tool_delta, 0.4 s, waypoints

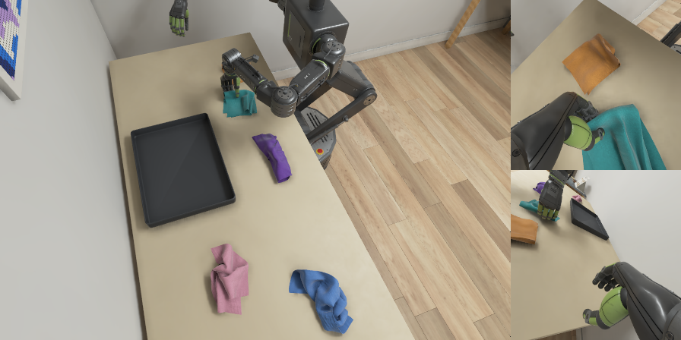R -347 947 1389, -2 98 -17, -19 -17 -97, 50, tips 15 14 124, 21 79 125, 4 79 125, -13 80 122, -27 82 109. L -83 1032 1044, 13 93 -34, 31 -36 -88, 11, tips 15 -35 124, 21 -60 125, 4 -61 125, -13 -61 121, -28 -62 109. Base. Camera 1835, 0 85 52, 100 0 0

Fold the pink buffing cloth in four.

R500501499500500500501t500500500i500499500m500499500r500500500l500499500 L500492496522499500514t499509501i500493500m500493500r500493500l501492500 B500500500
